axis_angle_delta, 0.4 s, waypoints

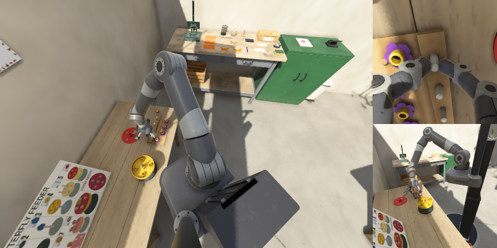R 534 139 62, 0 0 -100, 79 61 0, 7, tips 0 -17 176, 30 121 160, 0 13 178, -30 118 162. Base. Camera 0 121 942, 46 -28 -85, -52 -85 0

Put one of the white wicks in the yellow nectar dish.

position: -2.8 1.8 4.5; rotation: -0.44 0.08 0.89 0.7; gripper: 0.0; thumb: 0.0 2.0 -1.0; index: 0.0 -1.3 0.9; middle: 0.0 -3.2 -1.7; ring: 0.0 -0.8 0.6
base: 0.0 0.0 0.0
